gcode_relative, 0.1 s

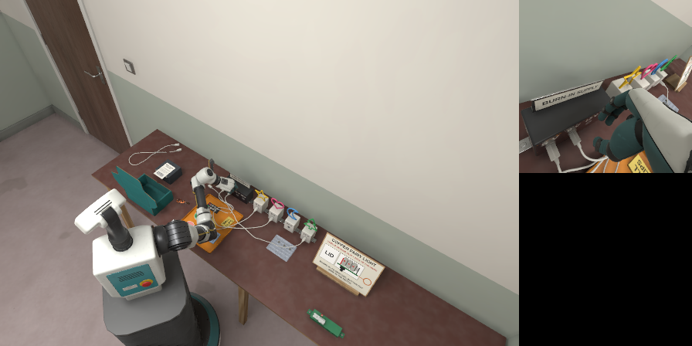R 457 -514 126, 19 -15 -97, -37 -93 7, 26, tips 15 26 124, 24 67 125, 6 67 125, -10 40 66, -21 39 60. Base. Camera -670 -229 1617, 60 -25 -76, -34 -94 4

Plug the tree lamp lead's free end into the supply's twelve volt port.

G91 G1 X12.9 Y11.1 Z-2.3 A-1.0 B-0.5 C6.0 S26.1
